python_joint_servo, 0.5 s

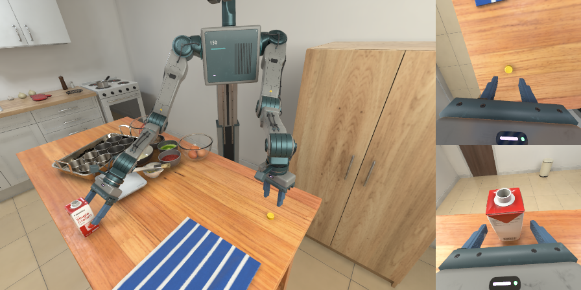R joints 20 25 70 -15 -47 49, 702 -594 959, 62 -55 -56, -67 -74 0, 95. L joints 50 -16 44 -10 -95 134, 744 51 997, 0 1 -100, -84 -55 -1, 46. Torso joints 928. Camera 1231 -158 1504, -87 5 -50, 8 100 -4
right.servo_j([0.345, 0.445, 1.224, -0.255, -0.824, 0.849])
right.gripper.move(0.095)
left.servo_j([0.880, -0.280, 0.772, -0.183, -1.665, 2.347])
left.gripper.move(0.046)
torso.move(0.928)

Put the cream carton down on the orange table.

right.servo_j([0.193, 0.470, 1.616, -0.220, -1.087, 0.849])
left.servo_j([0.882, -0.280, 0.768, -0.183, -1.663, 2.348])
